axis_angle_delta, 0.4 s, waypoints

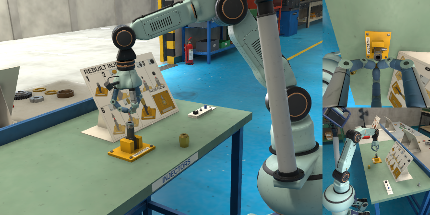R 374 350 997, -1 -1 -100, 88 -47 0, 7, tips 0 -11 133, 10 6 133, -11 6 133. Base. Camera -399 1185 1382, 58 -75 -31, -80 -60 -4

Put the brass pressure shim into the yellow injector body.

position: 0.0 0.0 -0.6; rotation: 0.99 -0.12 0.02 0.4; gripper: 0.0; thumb: 0.0 0.2 -0.2; index: -0.6 -0.3 -0.4; middle: 0.6 -0.2 -0.4
base: 0.0 0.0 0.0
